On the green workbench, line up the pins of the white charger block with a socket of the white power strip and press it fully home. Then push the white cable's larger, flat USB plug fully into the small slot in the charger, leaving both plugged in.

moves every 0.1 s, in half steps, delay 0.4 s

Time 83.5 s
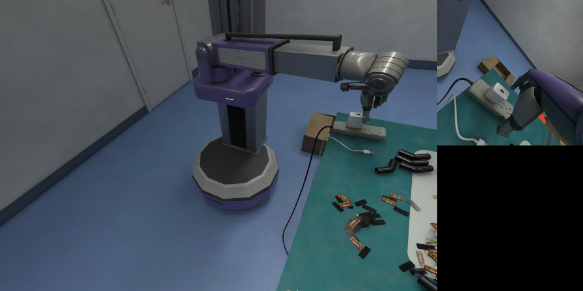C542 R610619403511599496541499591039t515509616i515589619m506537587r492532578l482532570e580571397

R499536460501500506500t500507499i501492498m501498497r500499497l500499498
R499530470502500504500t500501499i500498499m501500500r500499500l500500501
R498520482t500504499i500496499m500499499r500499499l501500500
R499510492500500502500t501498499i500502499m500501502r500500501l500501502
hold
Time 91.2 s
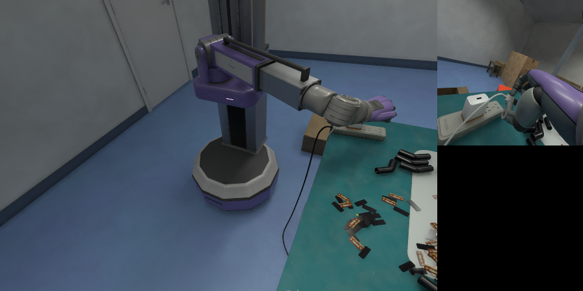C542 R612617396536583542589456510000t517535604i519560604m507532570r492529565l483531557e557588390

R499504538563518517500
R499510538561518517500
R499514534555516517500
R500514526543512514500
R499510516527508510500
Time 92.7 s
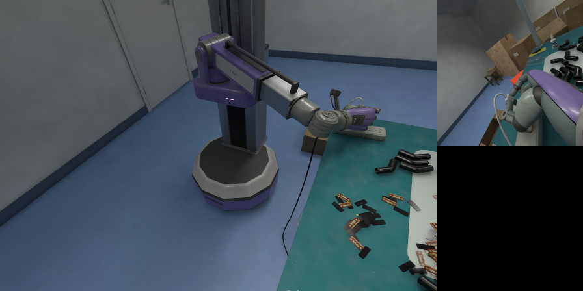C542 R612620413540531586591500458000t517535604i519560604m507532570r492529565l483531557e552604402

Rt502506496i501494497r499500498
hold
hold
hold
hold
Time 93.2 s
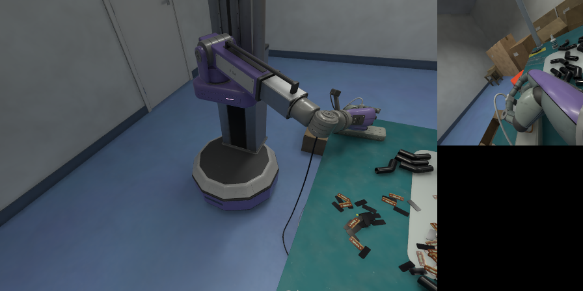C542 R612620413540531586591500458000t517535604i519560604m507532570r492529565l483531557e552604402

R498502502506500499500
R498506502512500497500
R498510504518500496500
R498514504523500494500
R498514504518500496500
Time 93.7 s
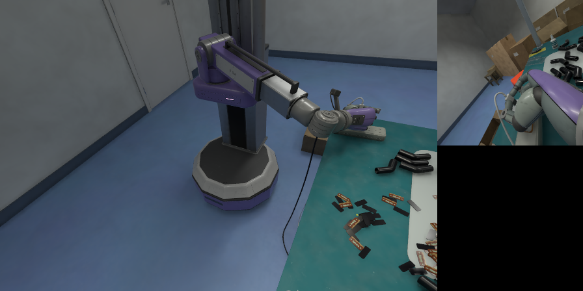C542 R612620413540531587591500458000t518535604i519560604m507532570r492529564l483531557e552604402

R498512502
R498510500498500502500
R496508500488500505500
R496506498481500508500
R498504500479498510500
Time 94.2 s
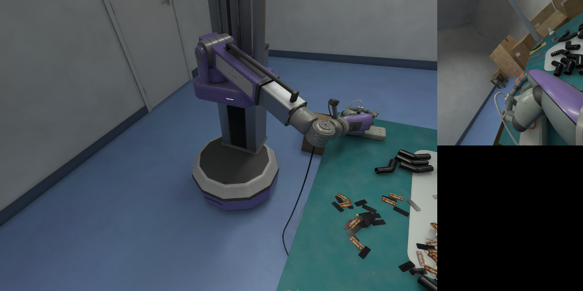C542 R611622414540516590591503459000t518535604i519560604m507532570r492529564l483531557e552611401

R498504500483498509500
R498502500488500505500
hold
R500500502498500502500
Rt499506495l501500500
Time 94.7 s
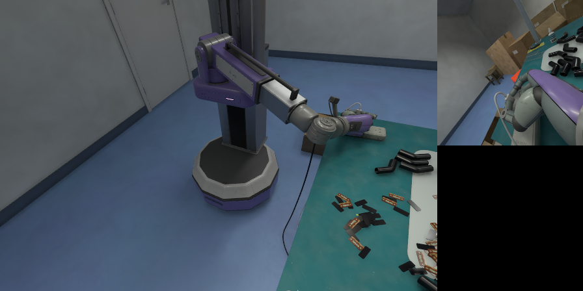C542 R611625414539529588591503459000t519535604i519560604m507532570r492529564l483531557e552609401

hold
hold
Rt499503498i500497499r500500499
Rt500500501i500499500r500500501l500500501
Rt500499500i500501500r500500501
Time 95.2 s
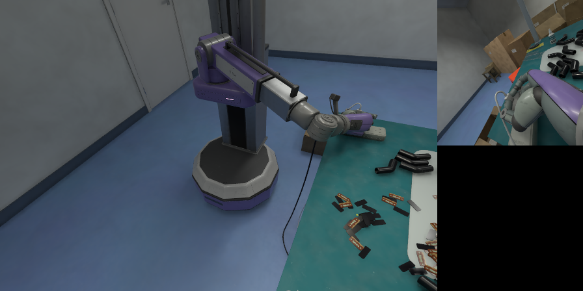C542 R611625414538533586591504459000t519535604i519560604m507532570r492529564l483531557e553607402

Rt500499500r499500500
Rt500499499i500501500r500500499
Rt500498500i500501500
Rt500495500i499505501m500500501r500501500
Rt499495500i499505501m500501508r500500504l500501504
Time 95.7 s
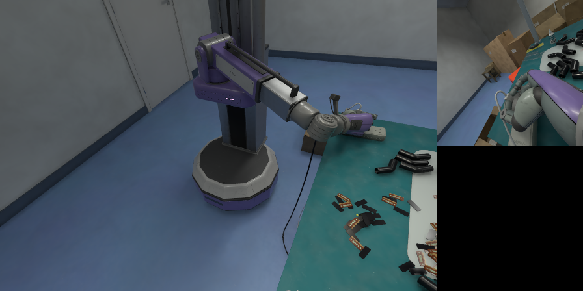C542 R611625414538533586591504459000t519534605i519561605m507532570r492529565l483531557e553607402

R498498500t499498499m500501511r499502509l500500508
Rt499500500i500501500m500502511l500501510
R498496500t499501500m500502507r500501506l500500505
R498492502m500503506r500501504l500501502
R500484502498500498500m500501503r500501503l500501502
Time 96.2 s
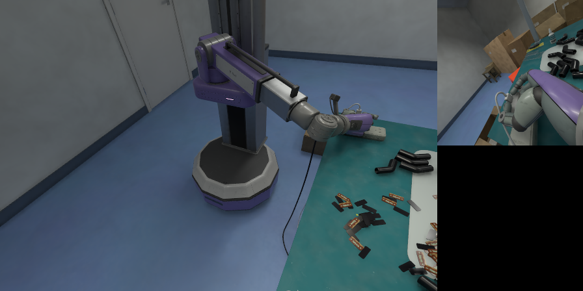C542 R611626414538533586591504459005t519529604i518565605m507532572r492529566l482531558e553607402

R502478504496500498500i500499500m499501503l500501505
R502476504494500497500
R501480506494500497500r500500501l500500502
R502486504496500498500m500501501l500500501
hold
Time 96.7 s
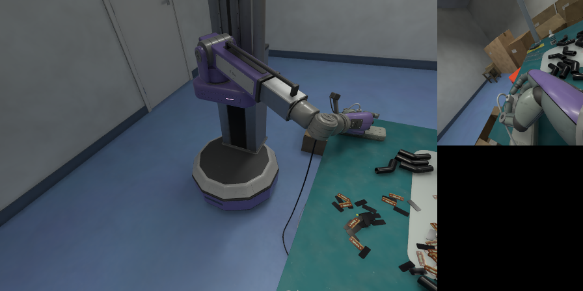C542 R611624414538533586591503459007t517529604i518567605m507535585r491531577l482532567e552606402

hold
hold
hold
Rt500503500i500496499
R496498502t500505500i500495499
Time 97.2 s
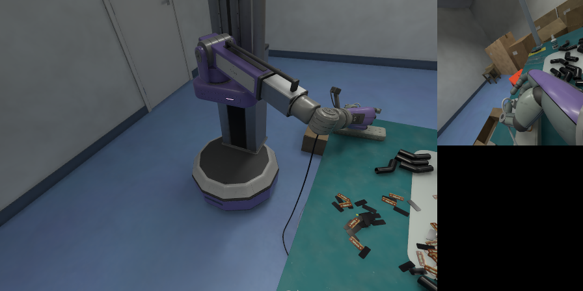C542 R612621414539536585591500459006t517530604i518566605m506536587r491531578l482532570e553603403

Ri501495499
R496500500i501495499
R496500500t500502500i501495499
Ri500495499
Rt500502500i500495499
Rt500503500i501495499
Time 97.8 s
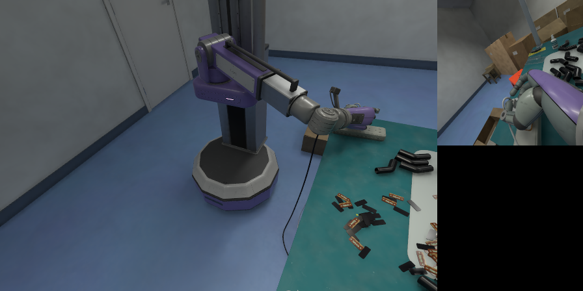C542 R611621414539535585591500459001t517533604i518562605m506536587r491531578l482532570e552603403

R500502502t500504500i501495499
R500506502t500504500i501495499
R500508500t500504499i500496498
R500510498i500499499
R500514498t500501498i501497497r500500499
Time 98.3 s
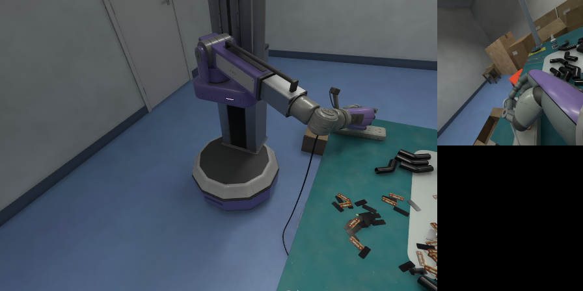C542 R611621414539535585591500459000t517537604i520554603m506536587r491531578l482532570e552603403

R502516498t500503497i501495496m500499497r500499497l501500499
Rt499506496i501493496m500498496r500499496l501499496
R504514500m500498496r500499496l502499496
R502514502m500498496r500499496l502499496
R499512506m501498496r500499496l501500496
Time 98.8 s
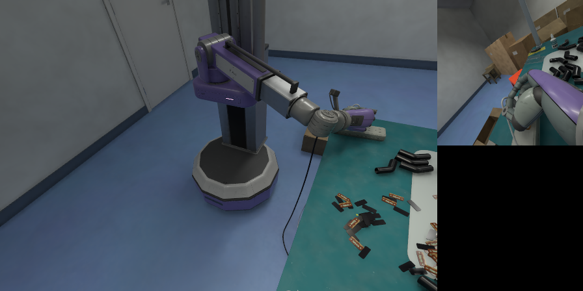C542 R611622414539535585591500459000t520538604i520552602m506536587r491531578l482532570e553604403

R497512506m501499496r500499496l501499496
R496512502m500499496r500499496l501499496
R496512498m500499496r500499496l501500496
R498512498m500499496r500499496
R502512500m500499496r500499496
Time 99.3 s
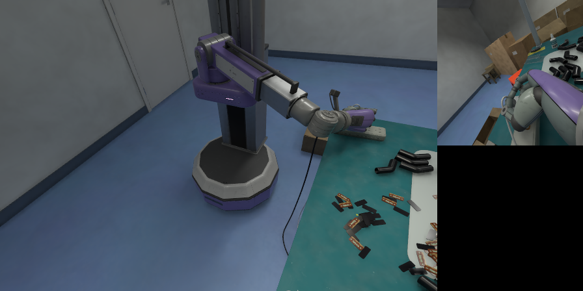C542 R612623414539536585591500458000t520539603i521550601m507533580r492530573l483531563e553605403

Rm500499496r500500496l500500498
R502508502
R500502502m500500497r500500496
R500498502
R500496502m500501498r500500497
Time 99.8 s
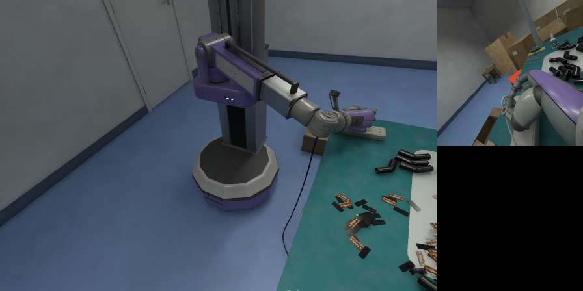C542 R611623414539536585591500459000t520539603i521550601m507532575r492528568l484531559e553605402

Rt498507496
hold
hold
hold
hold
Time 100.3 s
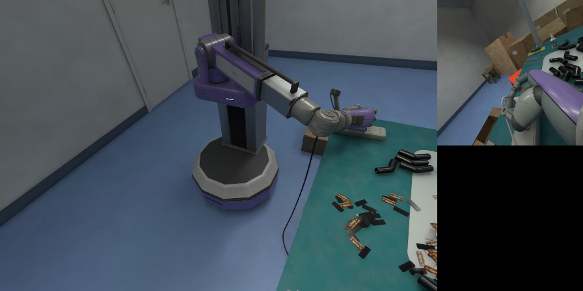C542 R612622414539536585591500459000t520539604i521550602m507532570r492528565l484530556e553604403

R498500502500510500500
R498502500500520500500
R498502500500528500500
R498504500500530500500
R500508502500524500500
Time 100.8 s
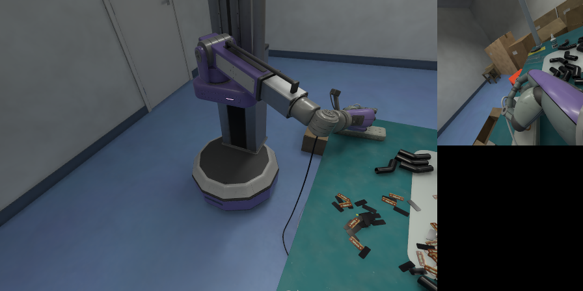C542 R612622414539535585591500458000t520539604i521550602m507532570r492528565l483530556e553604403

R500510502500514500500
R500512500
R500514500500504500500
R502514500
R502514500500504500500
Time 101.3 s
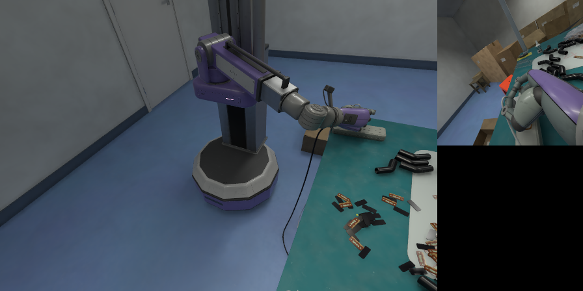C542 R612622414555535575580500441000t520539604i521550601m507532570r492528565l483530556e548604412

R502514498500504500500
R500514500500506500500
hold
R500514502
R502514502500498500500
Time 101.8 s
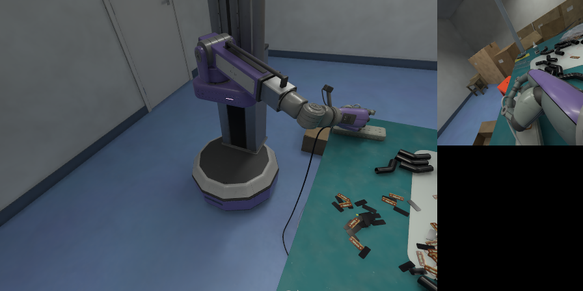C542 R612623413558536573578500438000t520539603i521550601m507532570r492528565l483530556e547604413

R502514502500496500500
hold
hold
R500514500
hold
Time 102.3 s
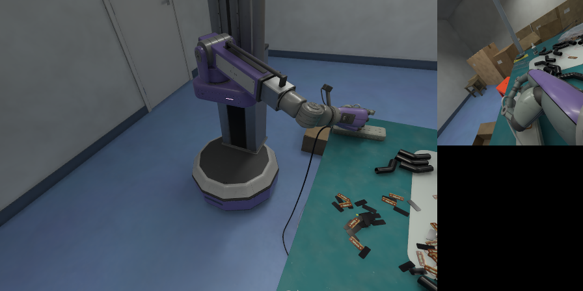C542 R612623414559536572578500437000t520539603i521550601m507532570r492528565l483530556e547604415

hold
R502516500
R504518498
hold
R504520498
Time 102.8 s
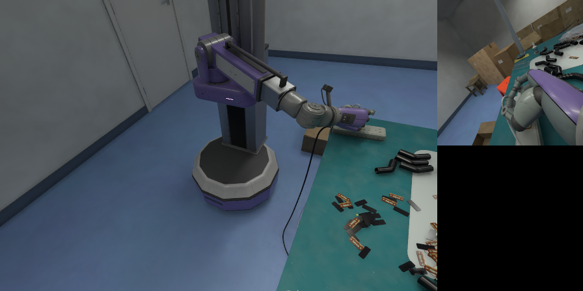C542 R612623414558536573578500437000t520539603i521550601m507532570r492528565l483530556e547604414

R504520498
hold
hold
hold
hold
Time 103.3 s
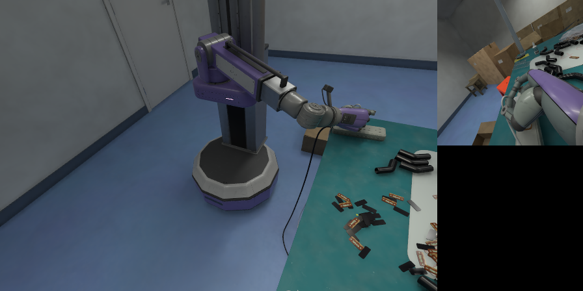C542 R612623414558536573578500438000t521539603i521550601m507532570r492528565l483530556e547604414

R502518500
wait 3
R500514500
R500508500
R500504500
R498500500
R498500502
hold
hold
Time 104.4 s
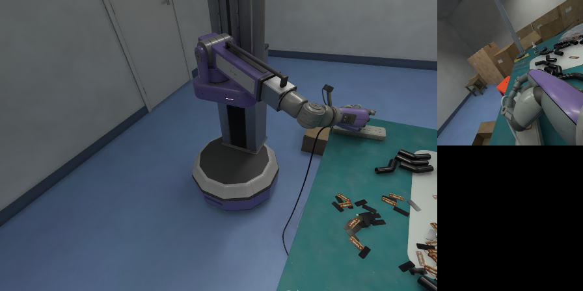C542 R612623414558536573578500437000t521539603i521550601m507532570r492528565l483530556e547604414

Rt497505497i500496497m500500501r500501499l500500502
Rt497497500i499505501m500501507r500501504l500500505
Rt497488501i498517504m500503513r499501506l500501511
Rt497486500i497522504m500504511r499502511l499501509
Rt497484501i497520503m499503509
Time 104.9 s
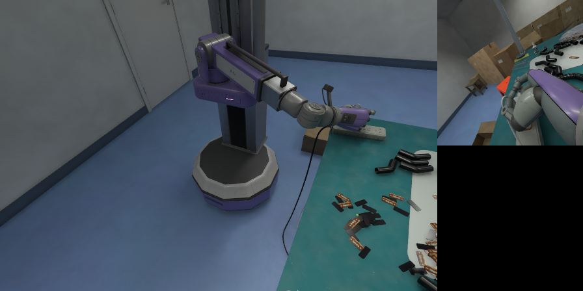C542 R612623413558536573578500438000t521539604i521550601m507532570r492528565l483530556e547604414

Rt497487501i497509500m499502506r500501504
Rt497491500r500501502l500501505
Rt498494499m500500502
hold
Rt500497498
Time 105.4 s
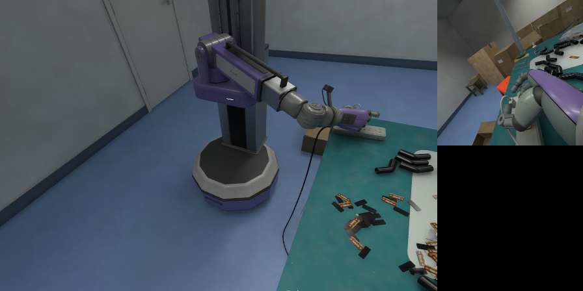C542 R612623414558536573578500438015t518524604i518573605m506536584r491531576l482531566e547604414

R498498498498500500500t500498498
R494496496496500504500
R489494489489500509500t500499498
R482490480483500515500
R478482476476500518500t501500498
R476474476470500524500t501501499
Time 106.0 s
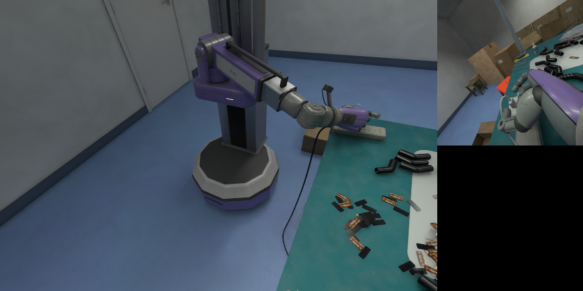C542 R612623413558536573578500438020t516520605i517574605m506536587r491532578l482532570e547604414

R480466478466500527500
R483458483465500529500
R487456487465500529500
R491456491468500525500
R493464493474500520500
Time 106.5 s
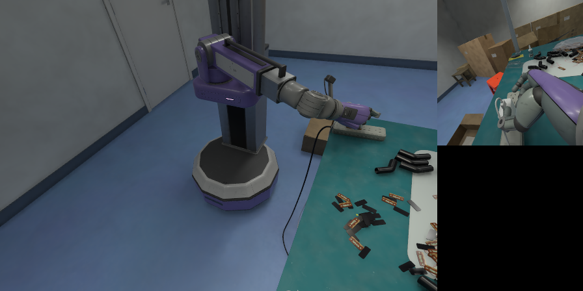C542 R608620408552555566578500438018t517522604i517574605m506536587r491532578l482532570e545594413

R494476496483500515500
R496488498491500509500
R498494500496500504500
hold
hold
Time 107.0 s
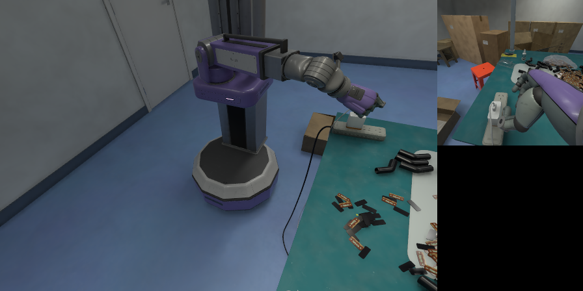C542 R605612404537580546578500438018t517522604i517574605m506536587r491532578l482532570e548576416

hold
hold
hold
hold
hold
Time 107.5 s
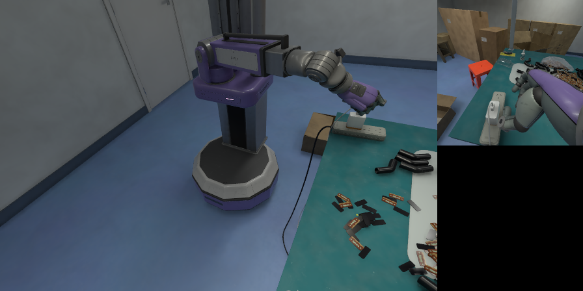C542 R604610404534584543578500438018t517522604i517574605m506536587r491532578l482532570e549573418

hold
hold
hold
hold
hold
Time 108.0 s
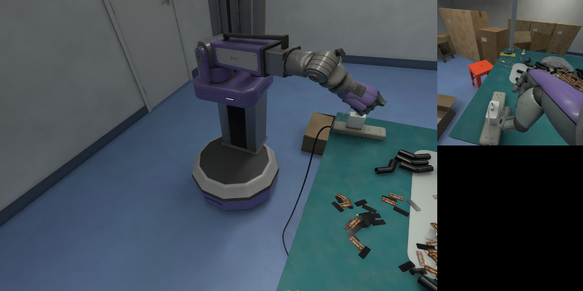C542 R604610404534584543578500438018t517522604i517574605m506536587r491532578l482532570e549573418

done
